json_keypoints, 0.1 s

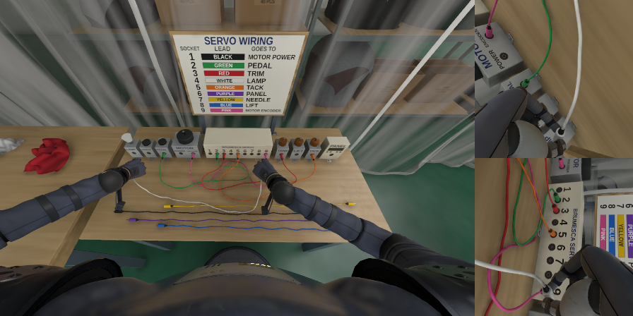R 492 -128 89, 60 -39 -70, 58 81 5, 2, tips 14 33 124, 16 57 126, 7 45 64, -10 43 57, -22 42 52. L 496 481 88, 48 73 -48, -56 68 48, 2, tips 14 -34 124, 16 -57 125, 7 -45 64, -10 -43 57, -22 -42 52. Base. Head 0 54. Camera 123 0 698, 58 0 -81, 0 -100 0
{"right": {"points": [420.1, -81.6, 172.9, 485.6, -137.0, 88.2, 498.5, -118.8, 89.3], "thumb": [13.5, 33.5, 124.2], "index": [15.9, 56.9, 125.7], "middle": [6.5, 44.7, 64.1], "ring": [-10.0, 42.5, 56.9], "little": [-21.8, 41.6, 51.7]}, "left": {"points": [438.7, 392.8, 145.7, 490.2, 488.4, 93.4, 502.5, 473.4, 82.8], "thumb": [13.7, -33.9, 124.2], "index": [16.3, -57.4, 125.3], "middle": [6.8, -44.8, 63.6], "ring": [-10.0, -42.5, 56.9], "little": [-21.7, -41.6, 51.7]}, "base": [0.0, 0.0, 0.000], "head": [0.000, 0.950]}

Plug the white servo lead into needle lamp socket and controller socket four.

{"right": {"points": [427.7, -47.6, 173.7, 500.3, -91.1, 88.0, 509.4, -73.3, 89.0], "thumb": [15.6, 45.7, 120.3], "index": [17.8, 44.6, 121.0], "middle": [6.5, 45.4, 63.4], "ring": [-9.8, 42.7, 56.8], "little": [-21.5, 41.6, 51.3]}, "left": {"points": [444.1, 411.9, 144.2, 505.2, 502.5, 93.6, 513.9, 488.3, 82.6], "thumb": [14.7, -44.9, 121.2], "index": [17.2, -47.4, 122.3], "middle": [6.8, -44.8, 62.5], "ring": [-10.0, -43.3, 56.1], "little": [-21.9, -42.1, 51.4]}}
